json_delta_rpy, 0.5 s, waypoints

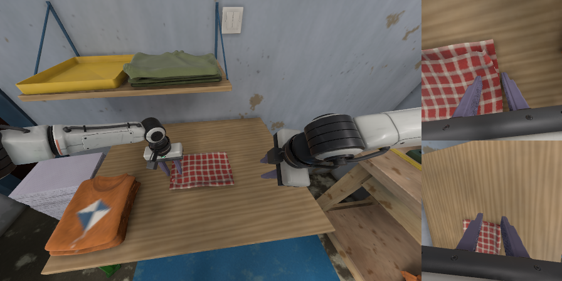R 408 -214 996, 43 0 -90, -89 17 -42, 39. L 525 116 855, 10 -6 -99, 0 100 -6, 42. Base. Head -6 43. Camera 152 -8 1378, 73 -7 -68, -10 -100 0

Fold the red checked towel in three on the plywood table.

{"right": {"position": {"x": 0.5, "y": 0.1, "z": -0.1}}, "left": {"position": {"x": 0.8, "y": -2.0, "z": -4.0}, "rotation": {"roll": -0.7, "pitch": -0.3, "yaw": 0.1}, "grip": 0.23}, "base": {"forward": 0.1, "left": 0.0, "turn_left": 0.0}}
